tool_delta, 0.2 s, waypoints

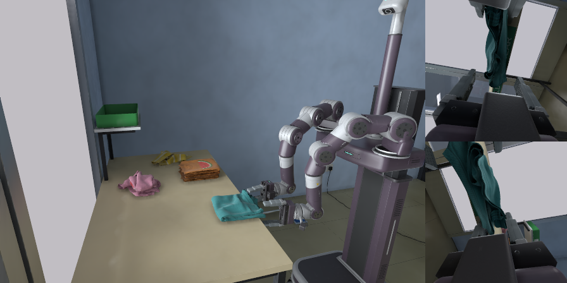R 179 616 1100, -91 1 -41, -1 -100 1, 42. L 232 640 983, -99 -1 -13, -1 100 0, 88. Base. Camera 639, 0 30 95, 100 0 0

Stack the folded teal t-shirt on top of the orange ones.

R500494500499500500492 L498496521501500500499 B499500500
